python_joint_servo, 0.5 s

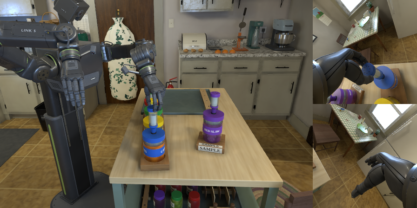R joints 157 54 -141 118 87 -81 88, 478 -309 1185, 0 0 -100, 79 -62 0, 81, tips 13 -10 103, 18 89 104, 3 90 105, -11 90 102, -24 88 86. L joints 98 2 -87 64 73 -66 41, 619 -108 1102, 0 -1 -100, -90 43 0, 34, tips 14 -15 104, 20 -62 105, 6 -61 105, -8 -36 47, -18 -35 43. Torso joints 745. Base. Camera 1059 -750 1447, -51 77 -39, 84 54 -2
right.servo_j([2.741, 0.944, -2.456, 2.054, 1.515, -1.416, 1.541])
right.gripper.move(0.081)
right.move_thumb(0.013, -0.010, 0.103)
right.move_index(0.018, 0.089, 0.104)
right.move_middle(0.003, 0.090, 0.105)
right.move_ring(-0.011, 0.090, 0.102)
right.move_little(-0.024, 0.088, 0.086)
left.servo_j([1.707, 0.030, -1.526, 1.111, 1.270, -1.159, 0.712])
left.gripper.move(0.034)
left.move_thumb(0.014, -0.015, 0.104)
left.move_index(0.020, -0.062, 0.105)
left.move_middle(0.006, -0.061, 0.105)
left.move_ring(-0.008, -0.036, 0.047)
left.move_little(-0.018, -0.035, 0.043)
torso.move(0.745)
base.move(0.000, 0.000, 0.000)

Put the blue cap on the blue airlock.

left.servo_j([1.707, -0.004, -1.530, 1.056, 1.288, -1.185, 0.673])
left.gripper.move(0.019)
left.move_thumb(0.015, -0.032, 0.101)
left.move_index(0.019, -0.053, 0.104)
left.move_middle(0.005, -0.054, 0.103)
